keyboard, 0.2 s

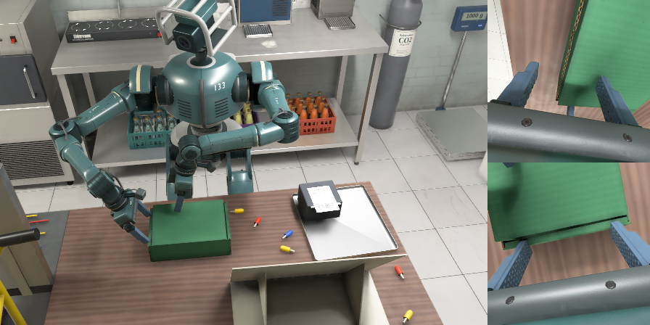R -306 1048 947, 47 88 5, 11 0 -99, 100. L -215 1023 1038, -25 97 -5, 11 -3 -99, 73. Base. Camera 1132, 0 64 77, 100 0 0

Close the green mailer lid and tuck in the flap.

R> x1 L> a1 f11 w9 i1 x4
